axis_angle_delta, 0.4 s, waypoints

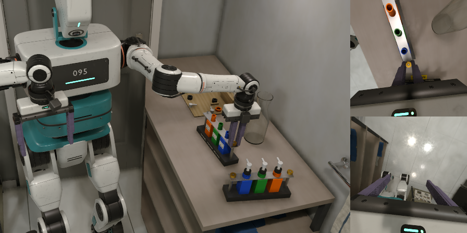R 333 -168 257, 0 0 -100, 0 -100 0, 128. L 404 503 107, 0 0 -100, 24 97 0, 19. Base. Camera 1310 -381 1088, -67 45 -58, 49 87 10

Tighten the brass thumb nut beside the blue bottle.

right position: -0.1 -0.1 0.0
left position: -0.1 0.0 0.0; rotation: 0.00 0.00 -1.00 53.6; gripper: 0.9
base: 0.0 0.0 0.0
